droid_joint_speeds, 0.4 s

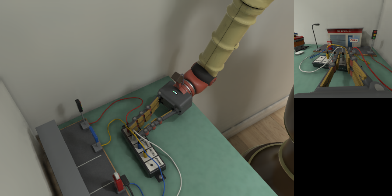R joints 32 28 80 54 125 74 13, 688 -156 56, 93 34 -11, 35 -94 1, 19. Torso joints 252. Camera 819 283 734, -22 -61 -76, -93 38 -3

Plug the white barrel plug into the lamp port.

[0.06, -0.06, 0.03, 0.06, -0.05, 0.03, -0.02, 0.86, 0.000]
